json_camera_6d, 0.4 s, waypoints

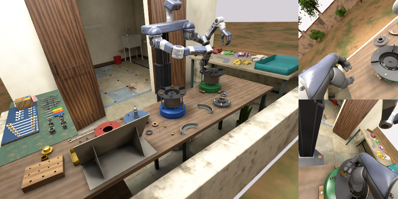R 524 -300 1647, 9 88 47, 9 -48 87, 5, tips 15 37 124, 24 57 125, 6 57 125, -10 40 66, -21 39 59. L 747 -550 1652, 8 88 47, -47 -38 80, 22, tips 15 -28 124, 24 -65 125, 6 -65 125, -10 -41 65, -22 -39 59. Base. Camera 782, -9 -88 -47
{"right": {"position": [0.524, -0.300, 1.647], "rotation": [-0.993, 0.035, 0.117, 0.086, -0.478, 0.874], "gripper": 0.005, "thumb": [0.015, 0.037, 0.124], "index": [0.024, 0.057, 0.125], "middle": [0.006, 0.057, 0.125], "ring": [-0.010, 0.040, 0.066], "little": [-0.021, 0.039, 0.059]}, "left": {"position": [0.747, -0.550, 1.652], "rotation": [-0.880, 0.286, -0.379, -0.467, -0.379, 0.798], "gripper": 0.022, "thumb": [0.015, -0.028, 0.124], "index": [0.024, -0.065, 0.125], "middle": [0.006, -0.065, 0.125], "ring": [-0.010, -0.041, 0.065], "little": [-0.022, -0.039, 0.059]}, "base": [0.000, 0.000, 0.000]}

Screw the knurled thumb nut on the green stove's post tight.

{"right": {"position": [0.524, -0.299, 1.648], "rotation": [-0.772, 0.356, -0.526, -0.629, -0.317, 0.710], "gripper": 0.005, "thumb": [0.015, 0.037, 0.124], "index": [0.024, 0.057, 0.126], "middle": [0.006, 0.058, 0.125], "ring": [-0.010, 0.040, 0.066], "little": [-0.021, 0.039, 0.059]}, "left": {"position": [0.747, -0.550, 1.652], "rotation": [-0.881, 0.286, -0.377, -0.466, -0.381, 0.799], "gripper": 0.022, "thumb": [0.015, -0.028, 0.124], "index": [0.024, -0.066, 0.125], "middle": [0.006, -0.065, 0.125], "ring": [-0.010, -0.041, 0.065], "little": [-0.021, -0.039, 0.059]}, "base": [0.000, 0.000, 0.000]}
